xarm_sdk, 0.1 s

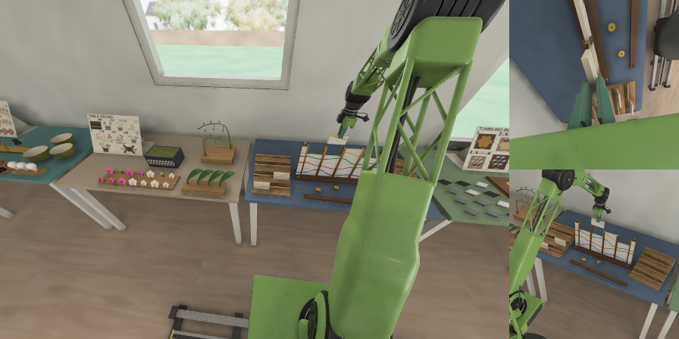R 861 -172 1062, 0 0 -100, -100 -1 0, 10. Base. Camera 22 203 1588, 71 8 -70, 11 -99 0
arm.set_servo_cartesian([861.3, -171.7, 1062.2, 179.8, 0.2, -89.7])
arm.set_gripper_position(78)
base.move(0.0, 0.0, 0.0)

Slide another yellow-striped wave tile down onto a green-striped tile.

arm.set_servo_cartesian([860.3, -176.4, 1050.3, 179.9, -0.1, -89.7])
arm.set_gripper_position(54)
